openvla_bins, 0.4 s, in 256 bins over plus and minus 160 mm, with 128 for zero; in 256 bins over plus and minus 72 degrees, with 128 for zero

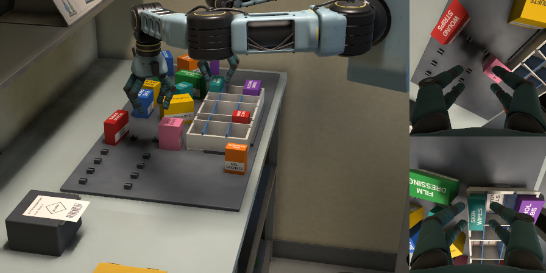R 39 -177 1949, -1 90 44, 98 8 -15, 41, tips 19 -29 131, 19 28 131, -19 29 131, -19 -29 131. L -135 -81 1677, 0 90 44, 90 -19 40, 49, tips 19 32 131, 19 -32 131, -19 -32 131, -19 32 131. Base. Camera 810, 0 -89 -45

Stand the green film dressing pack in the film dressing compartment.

175 93 179 128 98 114 116 128 128 128 128 128 128 128 128 128 128 128 128 128 128 128 128 128 128 111 128 128 128 128 128 128 128 128 128 128 128 128 128 128 128
